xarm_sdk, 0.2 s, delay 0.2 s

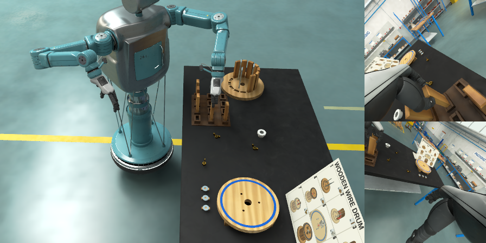R 359 -419 1103, 0 0 -100, 100 0 0, 96, tips 15 -12 123, 21 106 124, 4 106 125. L 599 43 985, 0 0 -100, -71 70 0, 15, tips 15 -26 124, 16 -68 125, 6 -44 71. Base. Camera 1451 -1032 2157, -51 51 -69, 69 72 2
right.set_servo_cartesian([358.5, -418.6, 1103.0, -180.0, 0.0, 90.0])
right.set_gripper_position(850)
right.move_thumb(15.0, -11.9, 123.1)
right.move_index(21.2, 105.6, 124.2)
right.move_middle(4.1, 106.2, 125.3)
left.set_servo_cartesian([598.7, 43.0, 985.2, -179.9, -0.2, -134.6])
left.set_gripper_position(130)
left.move_thumb(15.3, -25.9, 123.9)
left.move_index(15.5, -67.6, 125.1)
left.move_middle(6.1, -43.5, 71.3)
base.move(0.0, 0.0, 0.0)

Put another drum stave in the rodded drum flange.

right.set_servo_cartesian([358.2, -418.6, 1103.0, -180.0, 0.0, 90.0])
left.set_servo_cartesian([586.6, 97.4, 1021.1, -180.0, 0.1, -124.1])
left.set_gripper_position(3)
left.move_thumb(16.2, -39.4, 120.3)
left.move_index(17.4, -53.6, 121.3)
left.move_middle(6.1, -43.6, 67.3)
base.move(0.2, -0.1, 0.0)
